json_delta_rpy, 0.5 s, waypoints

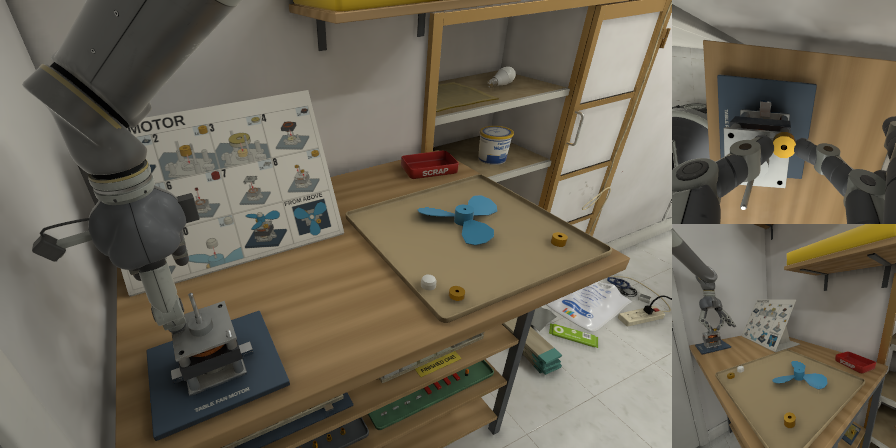R 573 521 111, 0 0 -100, 100 5 0, 19, tips 0 -22 175, 30 105 172, 0 20 178, -30 107 170. Base. Camera 117 463 488, 78 -32 -55, -41 -91 -5

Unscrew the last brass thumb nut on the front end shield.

{"arm": {"position": {"x": -0.6, "y": 0.5, "z": 0.0}, "rotation": {"roll": 0.0, "pitch": 0.0, "yaw": -29.6}, "grip": 0.17, "thumb": {"thumb_x": 0.0, "thumb_y": -3.0, "thumb_z": 0.2}, "index": {"index_x": 0.0, "index_y": 1.8, "index_z": -1.7}, "middle": {"middle_x": 0.0, "middle_y": 2.9, "middle_z": 0.2}, "ring": {"ring_x": 0.0, "ring_y": 1.3, "ring_z": -0.6}}, "base": {"forward": 0.2, "left": 0.0, "turn_left": 0.0}}
